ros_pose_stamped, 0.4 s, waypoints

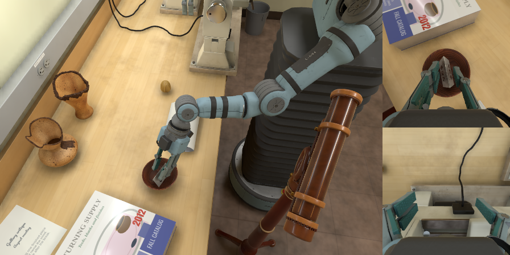R 552 -212 1127, 0 0 -100, 0 -100 0, 120. L 536 501 983, 30 43 -85, 82 -57 0, 31. Camera 378 870 1744, 9 -58 -81, -99 -15 0
right_pose: {position: {x: 0.5520, y: -0.2121, z: 1.1265}, orientation: {x: 1.000, y: 0.000, z: 0.000, w: 0.000}}
right_gripper: {position: 0.1200}
left_pose: {position: {x: 0.5360, y: 0.5013, z: 0.9826}, orientation: {x: -0.853, y: -0.444, z: -0.244, w: 0.127}}
left_gripper: {position: 0.0314}

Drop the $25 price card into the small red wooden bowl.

right_pose: {position: {x: 0.5519, y: -0.2122, z: 1.1266}, orientation: {x: 1.000, y: 0.000, z: 0.000, w: 0.000}}
left_pose: {position: {x: 0.5241, y: 0.4847, z: 1.0401}, orientation: {x: -0.853, y: -0.444, z: -0.245, w: 0.127}}
left_gripper: {position: 0.0341}
